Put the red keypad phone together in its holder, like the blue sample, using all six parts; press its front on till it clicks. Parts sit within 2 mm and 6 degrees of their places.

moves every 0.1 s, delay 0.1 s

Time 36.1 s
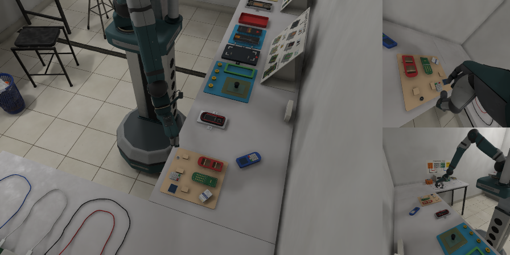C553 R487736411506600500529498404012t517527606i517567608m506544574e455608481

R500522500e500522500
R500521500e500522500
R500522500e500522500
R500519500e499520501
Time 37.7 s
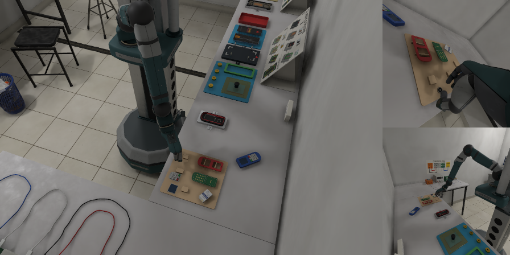C553 R489766412505600500531499405012t517527606i517567608m506544574e458635476

R500513500
R500509500
R500505500
hold
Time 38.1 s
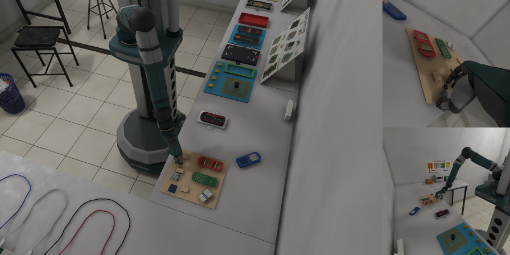C553 R489771412505600500531498405012t517527606i517567608m506544574e460639473

hold
Rt501505500i501495500
hold
Ri501495500
Ri500495500
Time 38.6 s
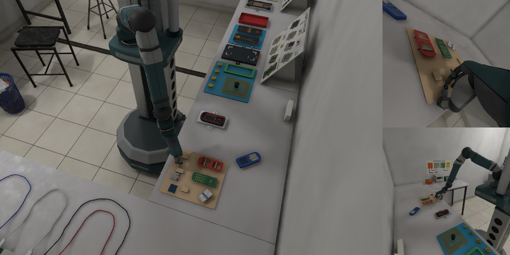C553 R489771412506600500531498405007t517531606i518563608m506544574e460640473

Ri500495500
Rt500502500i500495500
Rt500499500i500499500
Rt500501499i500498499m500500498
R500499501m500500497
